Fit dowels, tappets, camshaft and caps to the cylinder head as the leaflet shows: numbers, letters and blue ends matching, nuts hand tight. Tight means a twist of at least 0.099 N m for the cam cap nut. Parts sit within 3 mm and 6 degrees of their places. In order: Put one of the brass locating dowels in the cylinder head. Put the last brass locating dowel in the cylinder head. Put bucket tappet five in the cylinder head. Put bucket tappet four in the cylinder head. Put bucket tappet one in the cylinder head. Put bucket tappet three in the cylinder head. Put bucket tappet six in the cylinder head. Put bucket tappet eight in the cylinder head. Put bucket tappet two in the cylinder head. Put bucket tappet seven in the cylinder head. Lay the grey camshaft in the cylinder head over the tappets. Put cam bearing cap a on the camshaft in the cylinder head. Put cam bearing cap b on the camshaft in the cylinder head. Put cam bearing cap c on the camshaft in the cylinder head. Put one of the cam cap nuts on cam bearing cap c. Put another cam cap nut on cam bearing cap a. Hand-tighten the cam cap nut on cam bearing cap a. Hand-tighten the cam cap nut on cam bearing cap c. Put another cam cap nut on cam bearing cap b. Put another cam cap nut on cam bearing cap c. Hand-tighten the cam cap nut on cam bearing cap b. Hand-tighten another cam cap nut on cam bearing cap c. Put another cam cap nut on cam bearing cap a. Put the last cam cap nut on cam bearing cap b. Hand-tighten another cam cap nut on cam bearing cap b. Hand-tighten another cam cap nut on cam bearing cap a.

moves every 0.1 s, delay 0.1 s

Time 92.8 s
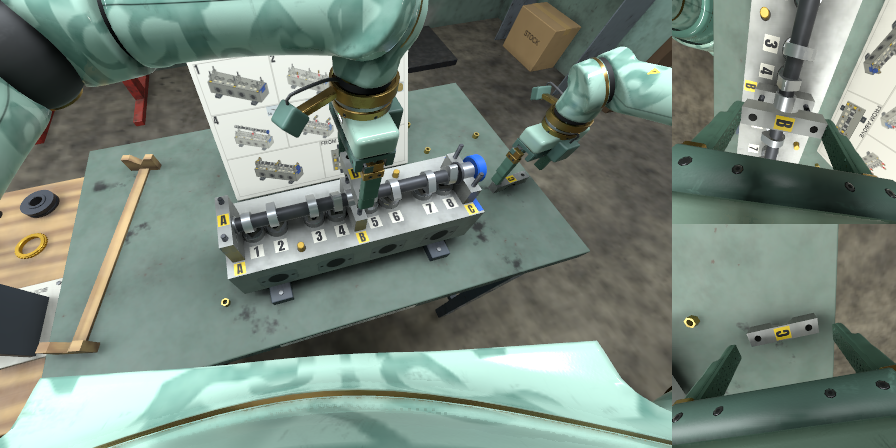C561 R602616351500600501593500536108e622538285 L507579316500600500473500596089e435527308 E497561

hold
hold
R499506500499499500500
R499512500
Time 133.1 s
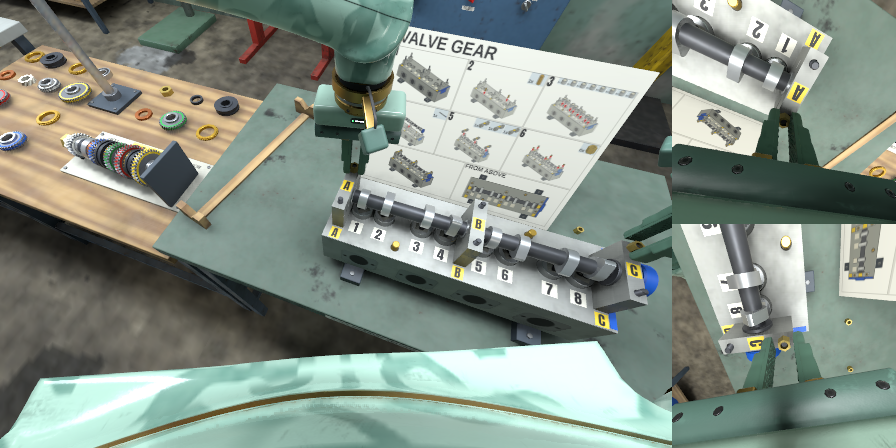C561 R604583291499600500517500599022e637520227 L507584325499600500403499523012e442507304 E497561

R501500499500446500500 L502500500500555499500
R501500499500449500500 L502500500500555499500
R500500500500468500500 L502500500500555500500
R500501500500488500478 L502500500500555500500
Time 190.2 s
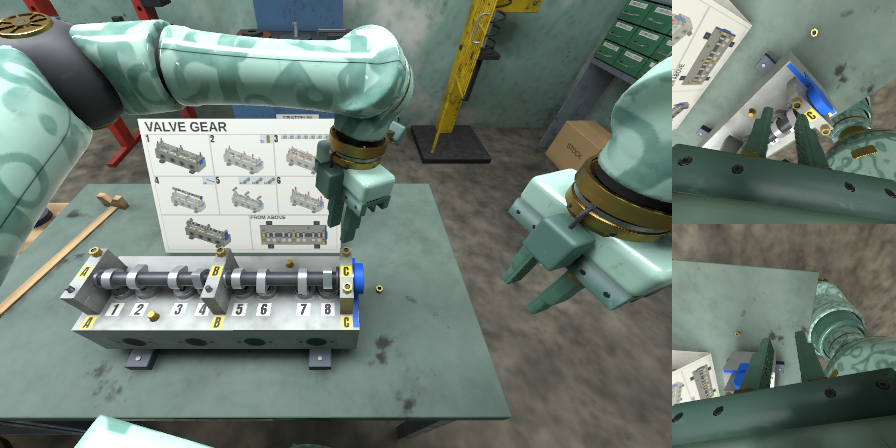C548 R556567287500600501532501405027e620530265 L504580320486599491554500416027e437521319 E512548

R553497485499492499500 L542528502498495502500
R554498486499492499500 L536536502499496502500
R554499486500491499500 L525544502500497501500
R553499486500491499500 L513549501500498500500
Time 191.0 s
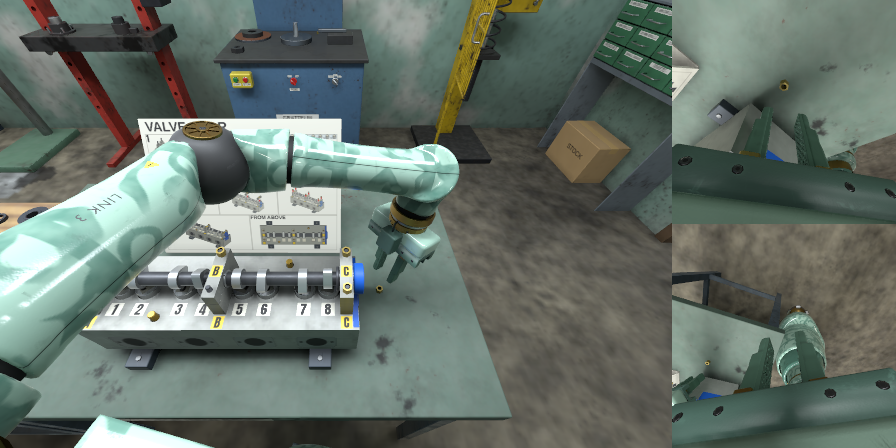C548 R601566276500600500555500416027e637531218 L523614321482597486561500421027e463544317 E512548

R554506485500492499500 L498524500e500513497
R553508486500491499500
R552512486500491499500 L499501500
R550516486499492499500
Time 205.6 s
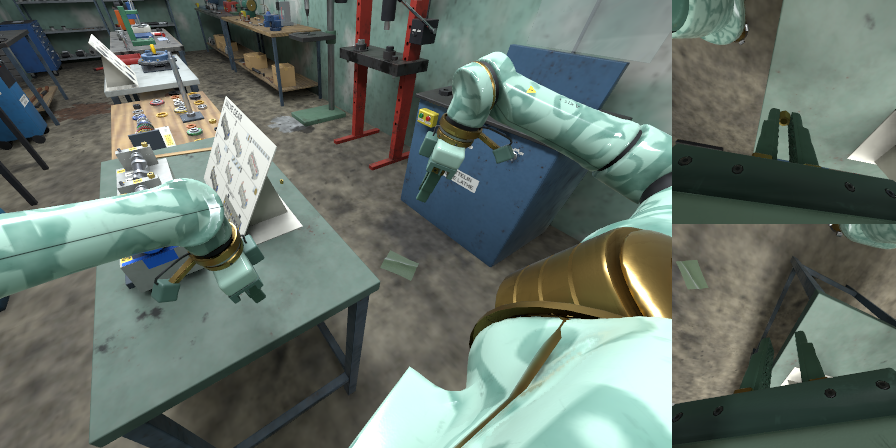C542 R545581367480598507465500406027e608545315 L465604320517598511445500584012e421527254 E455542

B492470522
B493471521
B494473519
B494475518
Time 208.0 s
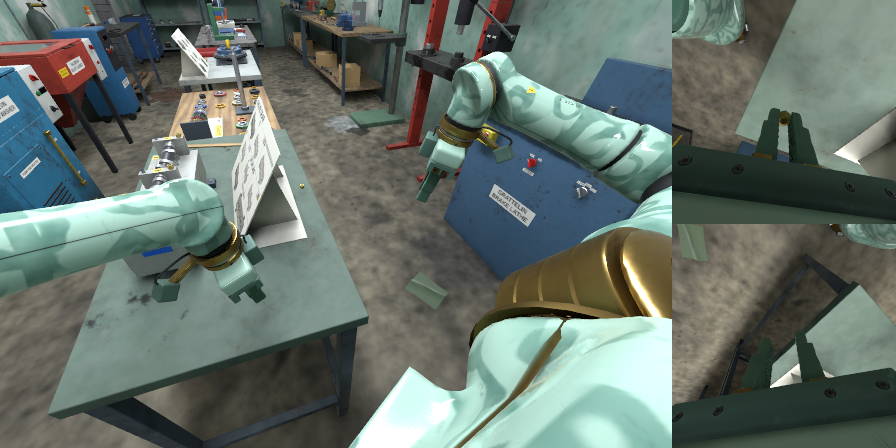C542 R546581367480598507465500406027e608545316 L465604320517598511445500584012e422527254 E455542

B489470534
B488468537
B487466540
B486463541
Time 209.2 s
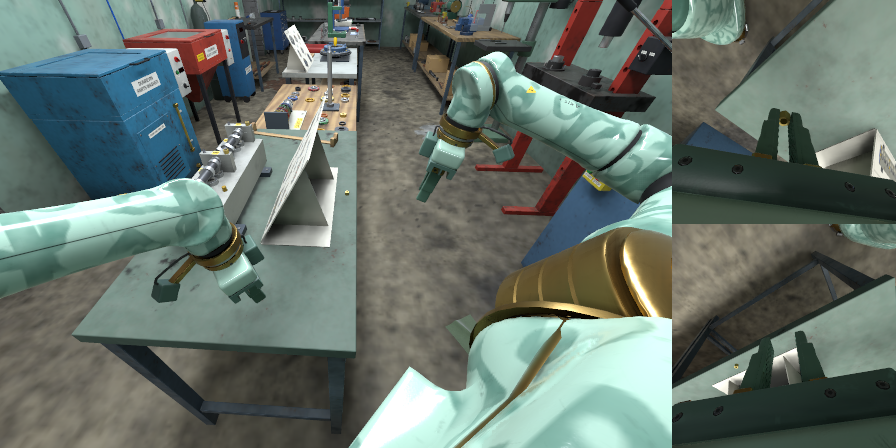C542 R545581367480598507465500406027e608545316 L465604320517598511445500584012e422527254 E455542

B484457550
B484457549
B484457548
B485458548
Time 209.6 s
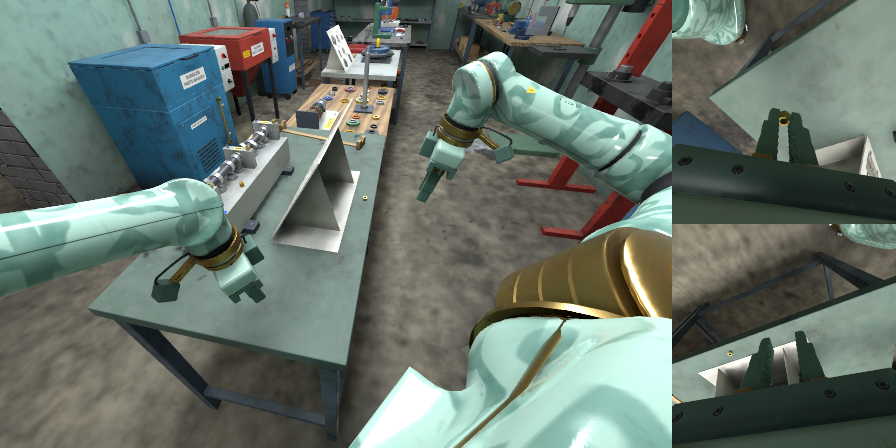C542 R545580367480598507465500406027e608545316 L465603320517598511445500584012e421527254 E455542

B485459547
B485460545
B486462543
B487464541
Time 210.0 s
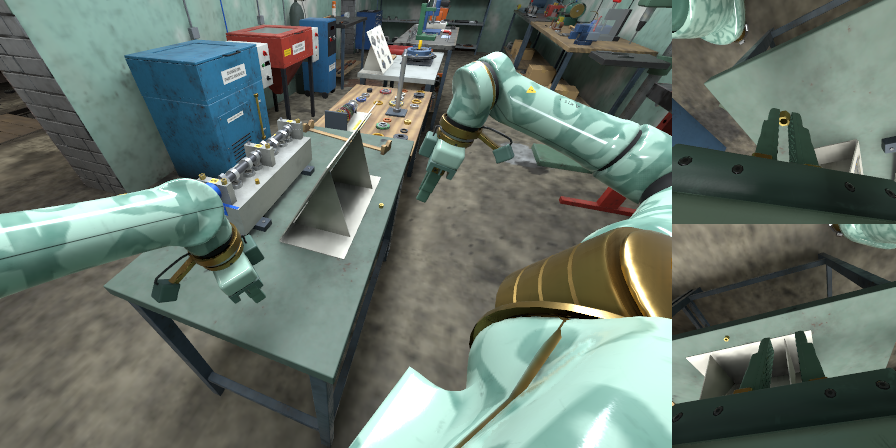C542 R545581367480598507465500406027e608545316 L465604320517598511445500584012e422527254 E455542

B488466539
B488468537
B489470534
B490473531
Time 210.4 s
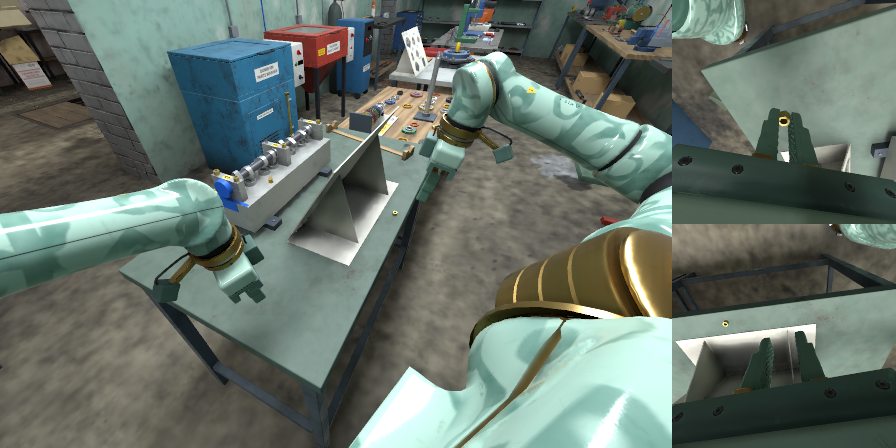C542 R545581367480598507465500406027e608545315 L465604320517598511445500584012e421527254 E455542

B490476528
B491478525
B493481521
B494484518
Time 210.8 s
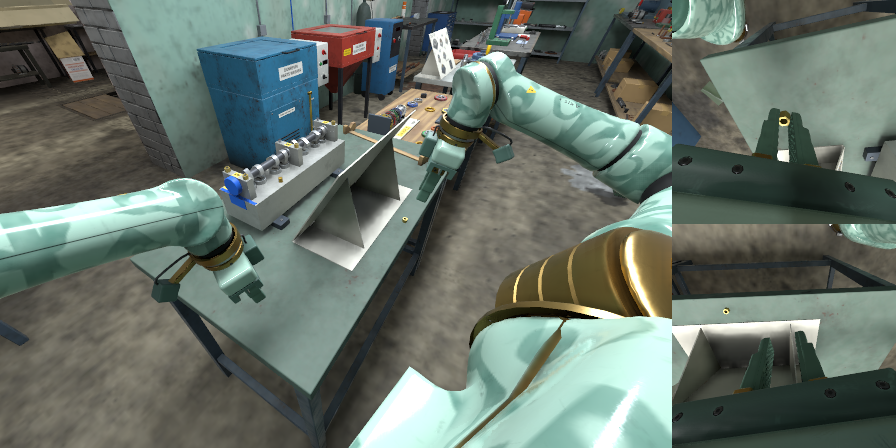C542 R545581367480598507465500406027e608545316 L465603320517598511445500584012e421527254 E455542

B495487515
B496491511
B497494507
B498497504
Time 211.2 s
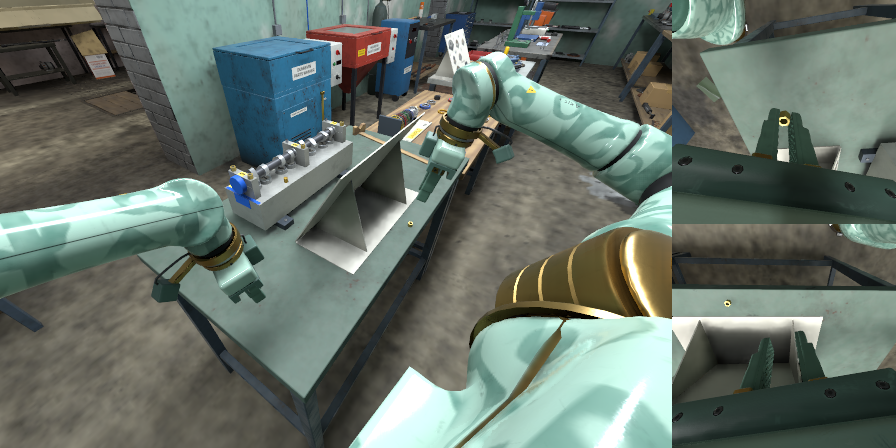C542 R545581367480598507465500406027e608545315 L465603320517598511445500584012e421527254 E455542

hold
hold
R500502502
R504514513
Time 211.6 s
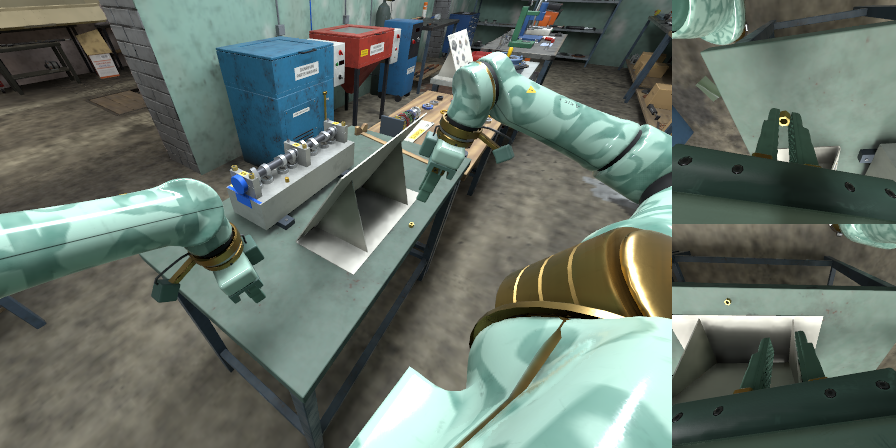C542 R545581367480598507465500406027e608545316 L465603320517598511445500584012e421527254 E455542

R509527525500501500500
R511536532
R511540533501501500500
R510541533501501500500
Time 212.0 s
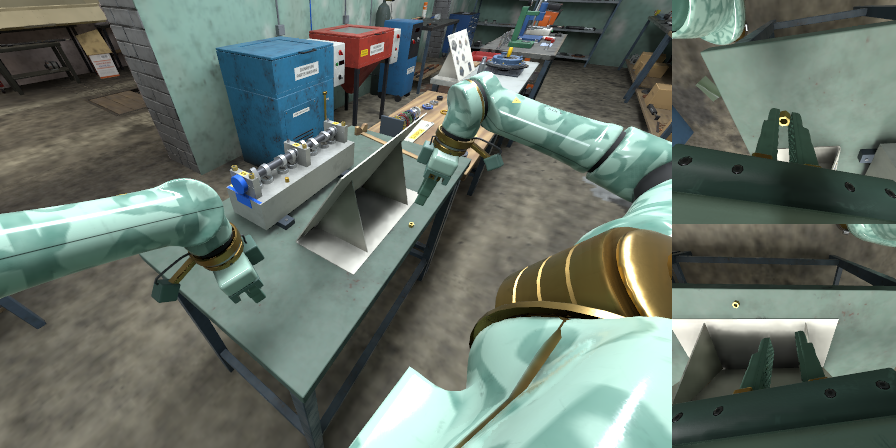C542 R548591376480598507464499407027e607544318 L465603320517598511445500584012e421527254 E455542

R510542532501502500500
R510543532
R511542530501501499500
R510539525501501499500
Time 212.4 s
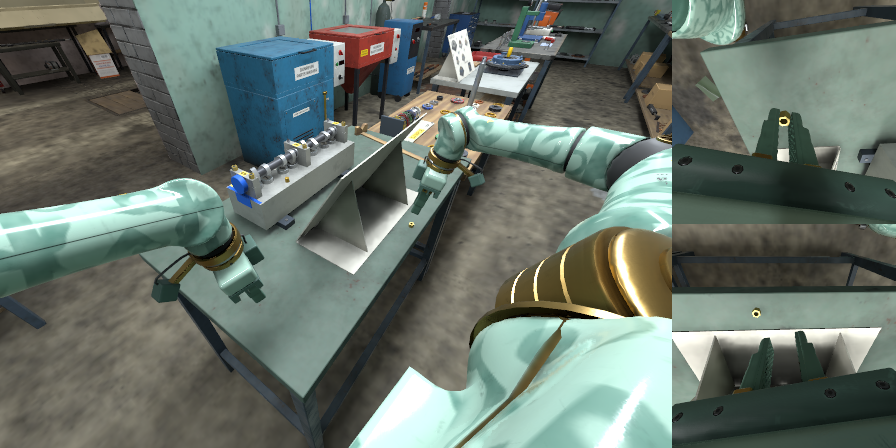C542 R552609390480598507462499407027e601542325 L465603320517598511445500584012e421527254 E455542

R507534519
R504520511
R502507504
R500500500
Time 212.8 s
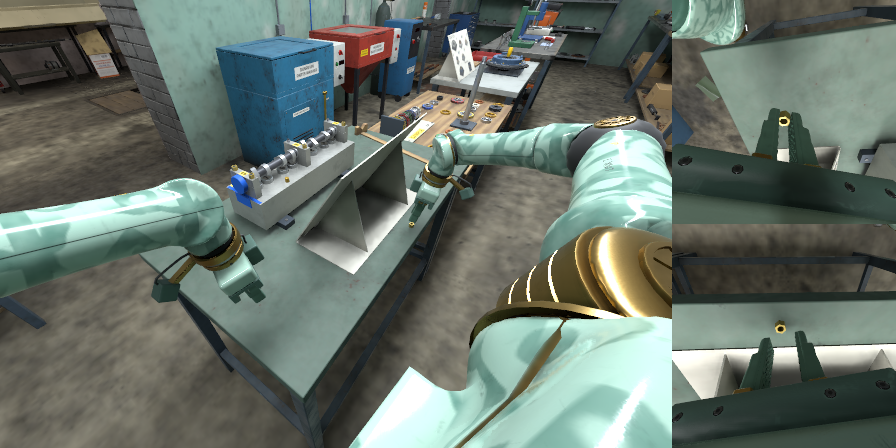C542 R555623398481598507462499408027e592540333 L465604320517598511445500584012e421527254 E455542

hold
hold
hold
R499500499
hold
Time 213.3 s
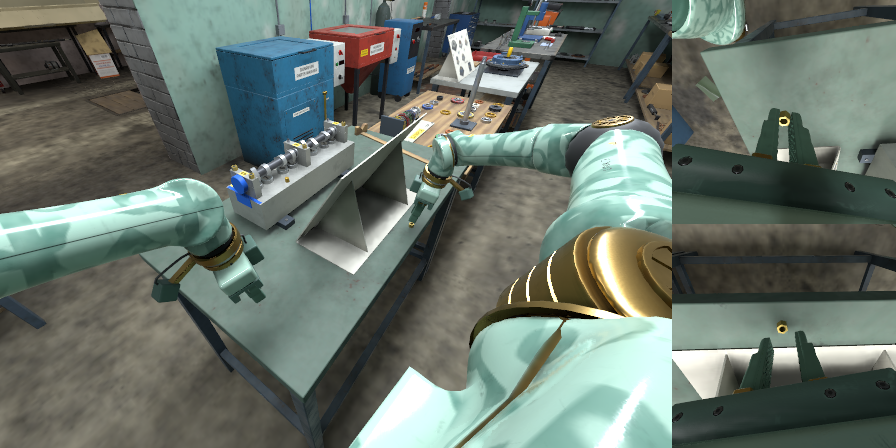C542 R555623399481598508461500408027e592540333 L465604320517598511445500584012e421527254 E455542

R499500499
hold
R500499499
hold
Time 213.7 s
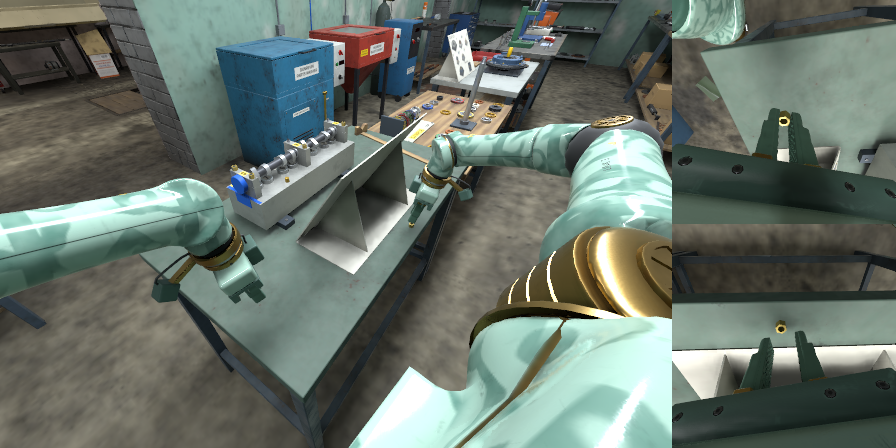C542 R555623399481598508461500408027e592540333 L465604320517598511445500584012e421527254 E455542

R501503500
R501511501
R501516501501501500500
R501515500
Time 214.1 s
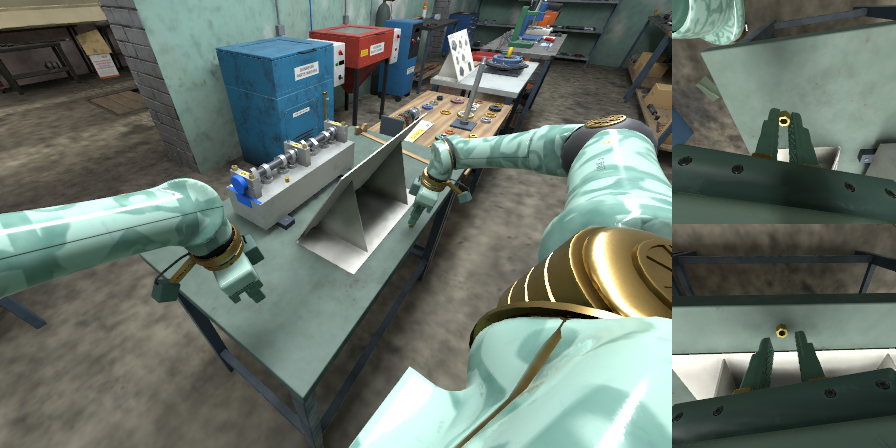C542 R555626399481598508461500408027e591540334 L465603320517598511445500584012e421527254 E455542

R501511499
R501506499
R500502500
hold
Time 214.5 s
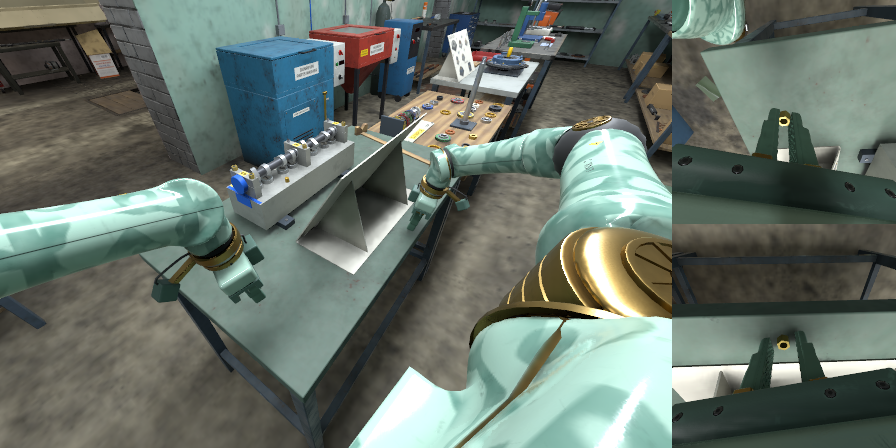C542 R555631399481598509461501408027e589541335 L465603320517598511445500584012e421527254 E455542

hold
R500499500500500500473
hold
R500500499
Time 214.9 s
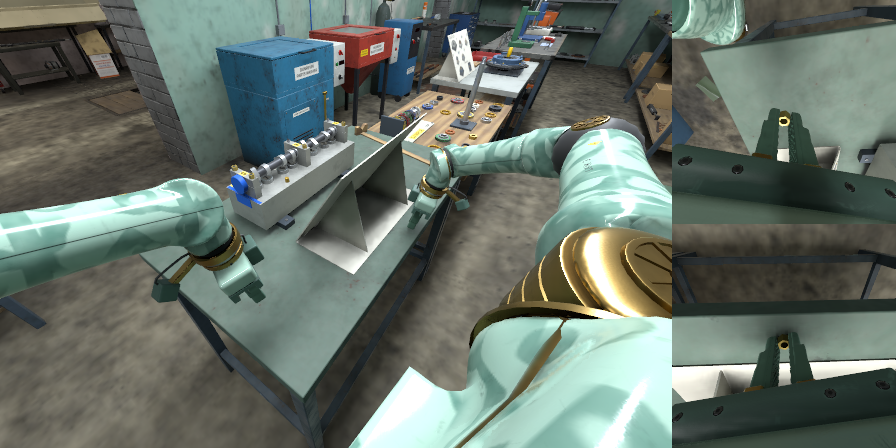C542 R555631399481598509461501408012e589541335 L465603320517598511445500584012e421527254 E455542

hold
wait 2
R500488499 L493487502
R498475497500499500500 L484474505
R490463488500496500500 L477468507
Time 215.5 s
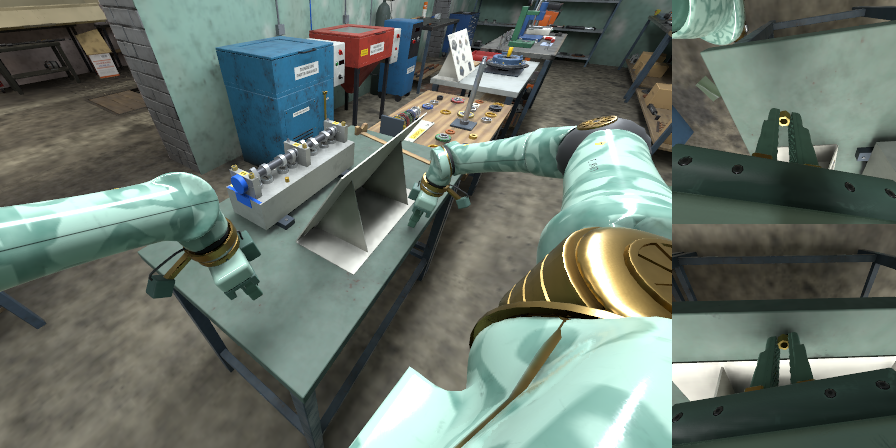C542 R555627399481598509461501408012e590541334 L463600321517598511445500584012e421526253 E455542

R483457479499494500500 L472470508
R478457472499493500500 L469471509
R475461468499491500500 L469474509
R473464466499490501500 L471479509501501500500
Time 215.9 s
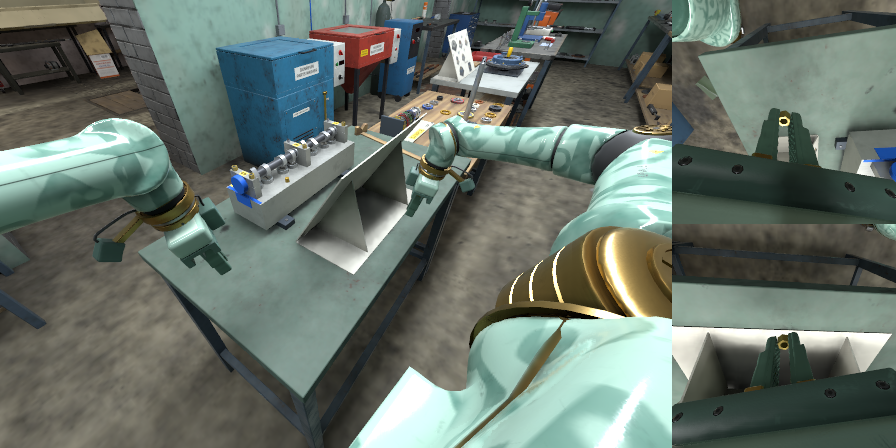C542 R548610389480598508469501405012e598541328 L451587325517598511445500584012e418522251 E455542

R472466464499490501500 L476485508
R471468462499490500500 L486493504
R470469461499489500500 L496498501
R470470461499489500500
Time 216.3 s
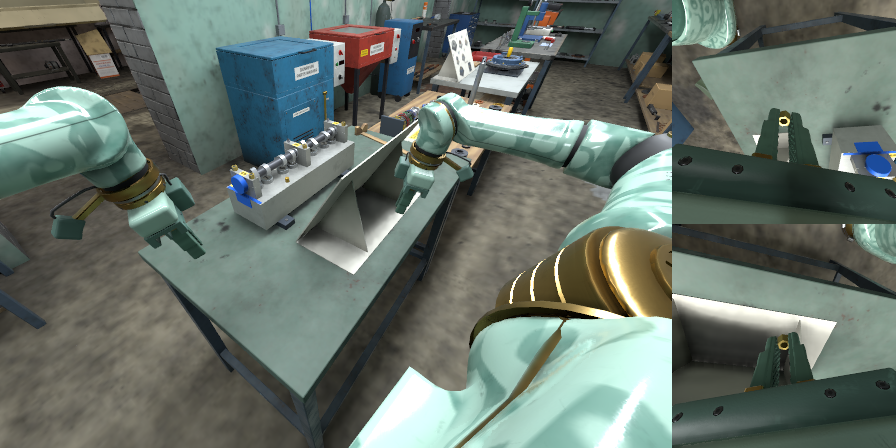C542 R536596374479598505483501401012e602541324 L442582327518598511446500584012e417522251 E455542

R469471461499489500500
R469473460498488500500
R468474459498488501500
R468475458499488501500
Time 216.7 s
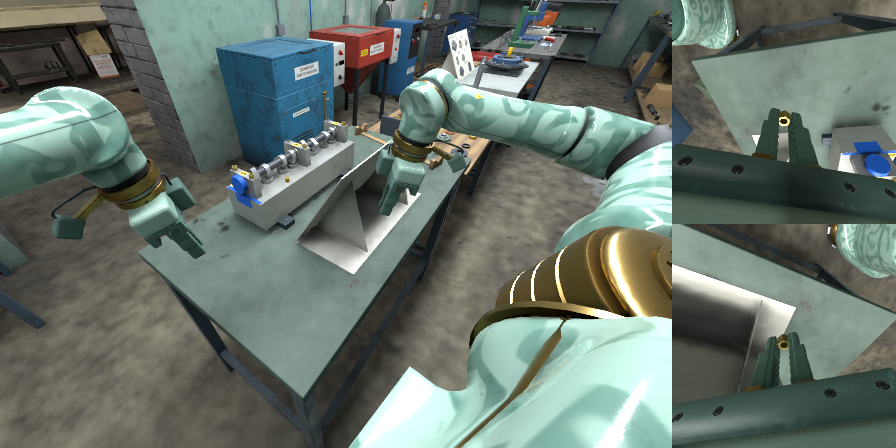C542 R523584358479598501500501400012e600539326 L443582327517598512446500584012e417522251 E455542

R468476458499488500500
R467479457499488500500
R467483457499488500500
R471492461498489501500
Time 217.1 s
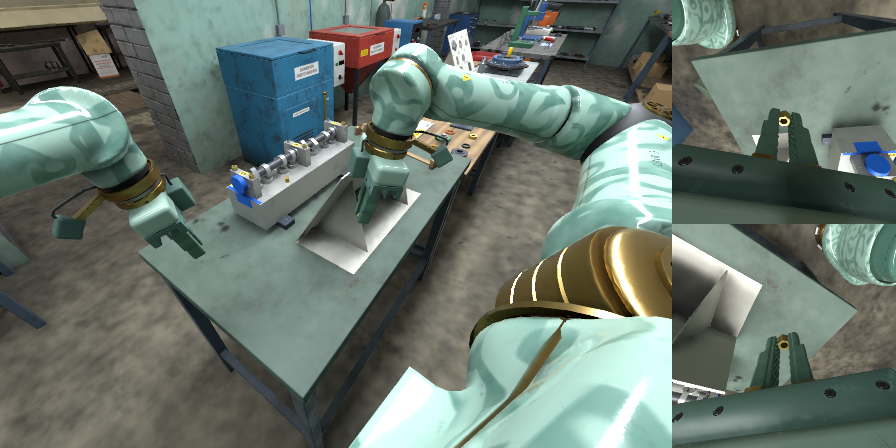C542 R510574340480598498516501401012e593536332 L443582327517598512446500584012e417522251 E455542

R477500468498491501500e479490514
R487503481e487493508
R495502492e495497504
Re499500501
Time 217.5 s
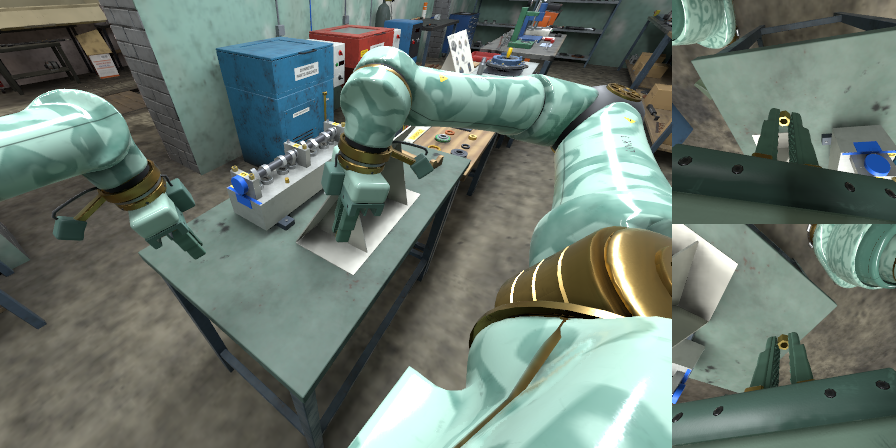C542 R502575330480598495526500403012e584532338 L442583328517598512446500584012e417522251 E455542

R500499499500499500500
hold
L500499499
hold
R500500500
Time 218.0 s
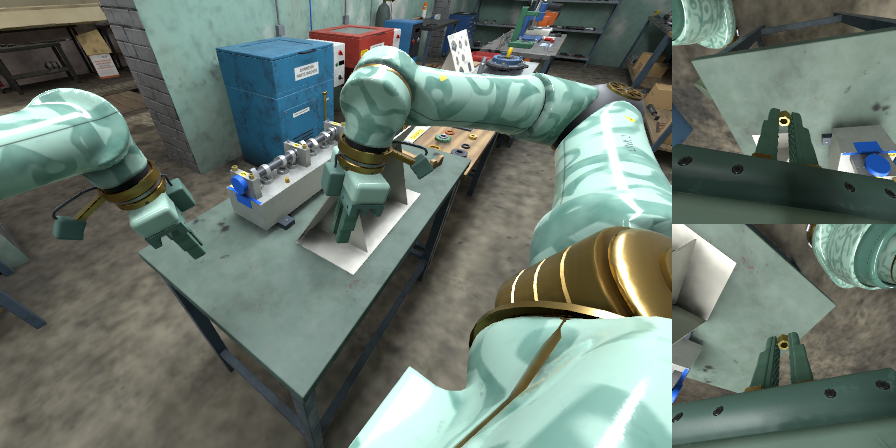C542 R502574330480598494527500404012e584532338 L442583327517598512446500584012e417522251 E455542

hold
R500500500
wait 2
E502500
E517503
E545508
E580514
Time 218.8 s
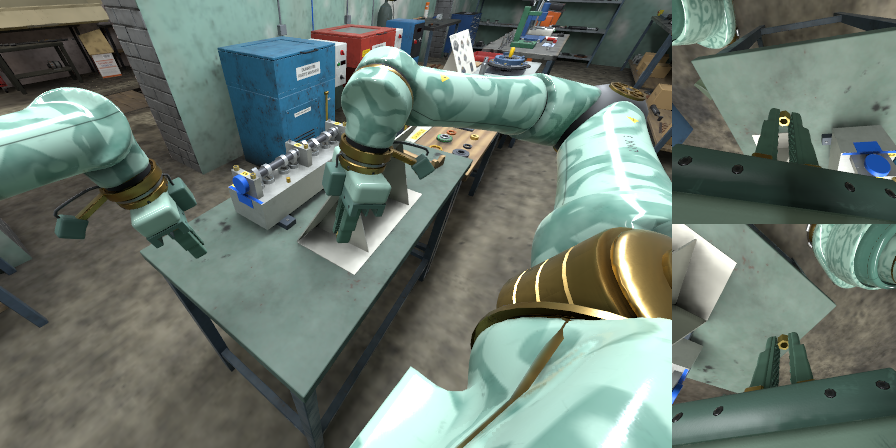C542 R503574330480598495525500403012e586532337 L444583328518598511447500585012e417522252 E456542

E611519
E631523
E639524
E632523
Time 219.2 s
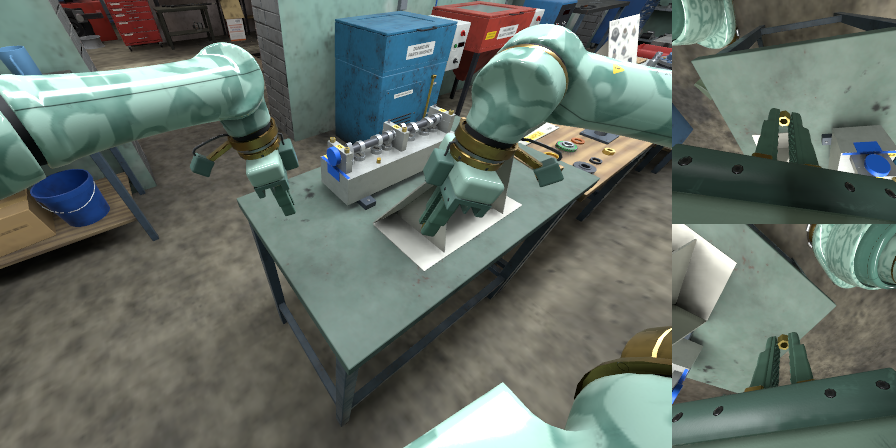C546 R542573322479598503485500401012e621530296 L487581344521598503485500599012e433521284 E479546

E611519
E579514
hold
hold
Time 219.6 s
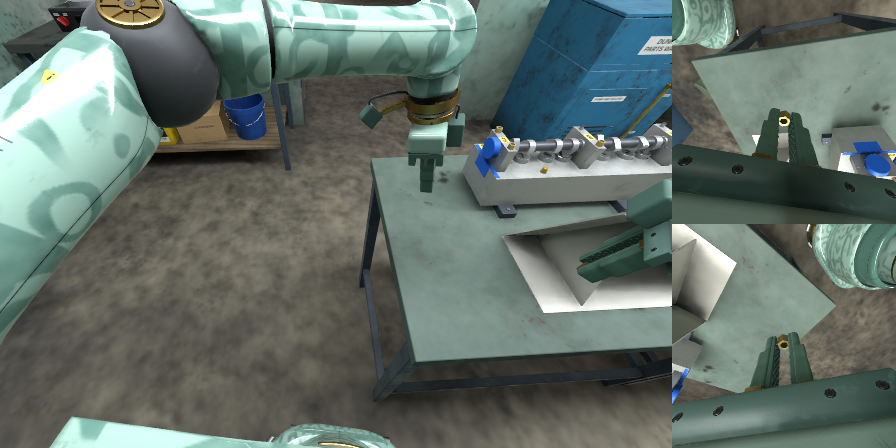C551 R581571291483598513439500421012e637529230 L544580337520598493535500594012e467519311 E508551

hold
hold
hold
hold
hold
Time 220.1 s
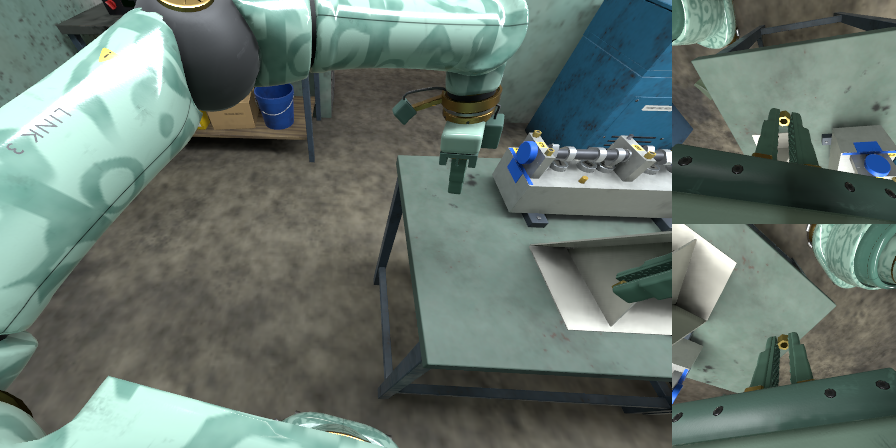C552 R585571286484598514434500425012e637529221 L551579334519598492541500591012e472519314 E512552

hold
B502504496
B505509491
L498500501 B507515485
B510520480
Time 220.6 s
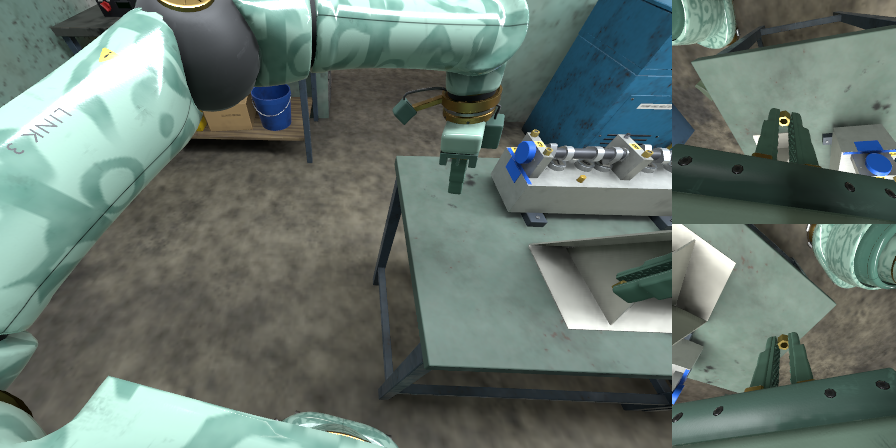C552 R585571286484598514434500425012e637529221 L551579334519598492541500591012e472519313 E512552

B512524475
B515529471
B517533467
B520538462
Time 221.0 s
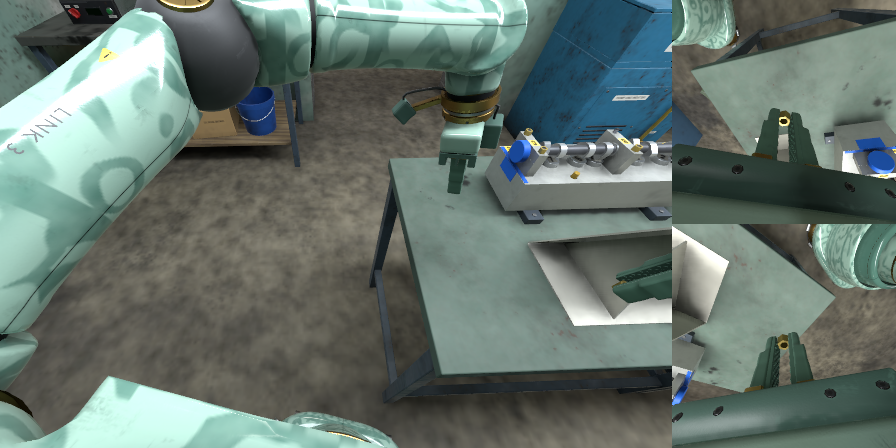C552 R585571286484598514434500425012e638529222 L551579334519598492541500591012e472519312 E512552

B522542458
B524545454
B526547451
B527550449
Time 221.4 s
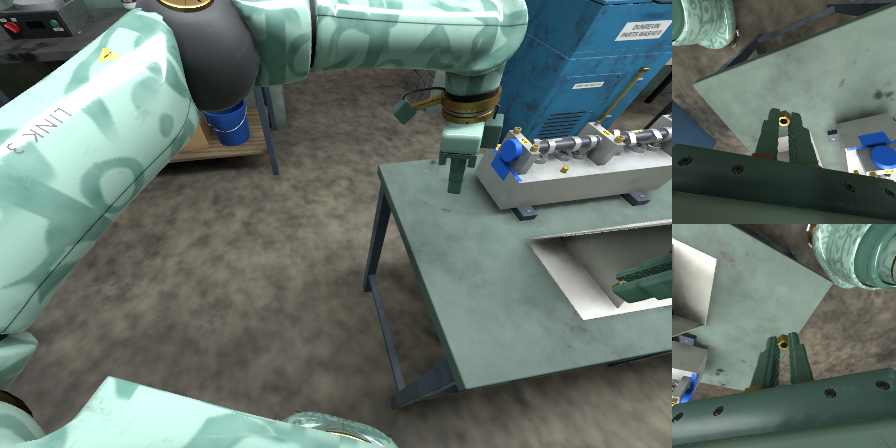C552 R585571286484598514434500425012e639529222 L551579334519598492541500591012e473519312 E512552

B528553446
B530555444
B531556443
B531556443
